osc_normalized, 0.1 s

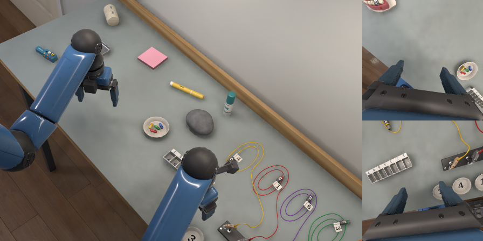R 512 -67 84, 14 4 -99, -11 -99 -6, 82. L 517 365 87, 6 0 -100, 63 -78 4, 94. Camera 100 -351 1053, 45 41 -79, 74 -67 8

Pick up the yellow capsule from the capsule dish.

[0.037, 0.112, -0.012, -0.002, -0.084, 0.046, 0.11, -0.001, 0.003, 0.000, 0.000, 0.000, 0.000, -1.00]
